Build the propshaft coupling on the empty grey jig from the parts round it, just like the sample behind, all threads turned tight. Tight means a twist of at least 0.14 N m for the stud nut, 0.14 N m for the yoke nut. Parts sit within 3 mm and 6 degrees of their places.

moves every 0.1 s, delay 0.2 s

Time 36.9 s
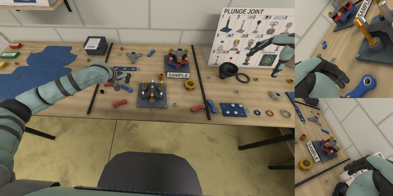C559 R591567321500600500472500596080t513490603i518589604m503590605e630523232 L469627349500600500447500415027t512481604i517441605m504441605e395582287

L502512498
L502513499
L501510499
L500505499
hold
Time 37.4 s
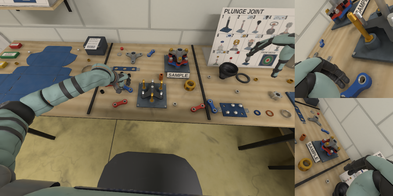C559 R591567321500600500472500596080t513490603i518589604m503590605e630523232 L470632349500600500447500415027t512481604i517441605m504441605e397585287

hold
hold
Lt500494500i500504500m500505500
hold
Li500504500m500505500
Lt500496500i500504500m500505500
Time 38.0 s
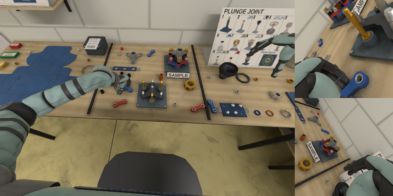C559 R591567321500600500472500596080t513490603i518589604m503590605e630523232 L470633349500600500447500415020t512477604i517444605m504444605e397585286

Lt500496500i501504500m500505500
Lt500496500i501504500m500505500
Lt500501500i500505500m500500499
Lt500497499i500501500m500502499
Lt501493498i499503499m500503499
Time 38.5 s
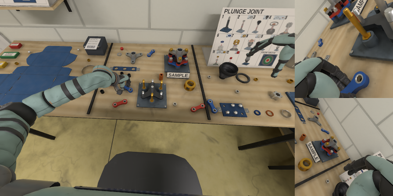C559 R591567321500600500472500596080t513490603i518589604m503590605e630523233 L470633349500600500447500415013t512474605i518448606m504448606e397585286

Lt501488497i500504498m500504499
Lt501487497i500505498
Lt501488496i500506498m500505498
hold
hold
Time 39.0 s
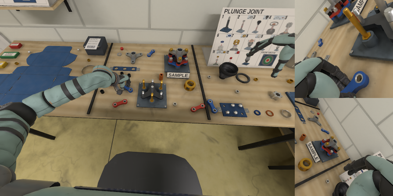C559 R591567321500600500472500596080t513490603i518589604m503590605e630523233 L470633349500600500447500415011t513473604i518448605m503449606e397585286

L499489499t501489497
L501479498
L506468494
L513461489
L523461483500501500500
L532465477
